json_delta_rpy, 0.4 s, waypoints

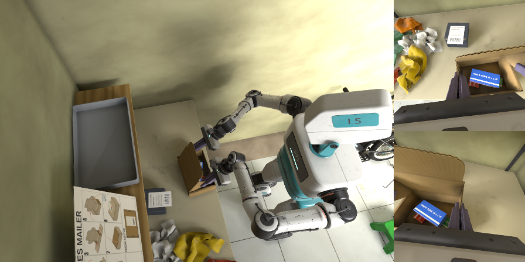R 565 -210 899, 74 14 -66, 19 -98 1, 2. L 530 -18 915, 55 9 -83, 16 -99 0, 2. Base. Camera 649 378 2235, -9 -46 -88, -99 15 2

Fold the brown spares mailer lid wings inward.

{"right": {"position": {"x": -10.9, "y": 1.0, "z": -22.7}, "rotation": {"roll": 5.3, "pitch": -15.3, "yaw": -3.9}, "grip": 0.00}, "left": {"position": {"x": -15.2, "y": -5.5, "z": -22.1}, "rotation": {"roll": 0.5, "pitch": -15.6, "yaw": 3.3}, "grip": 0.00}, "base": {"forward": 0.1, "left": 0.0, "turn_left": 0.0}}
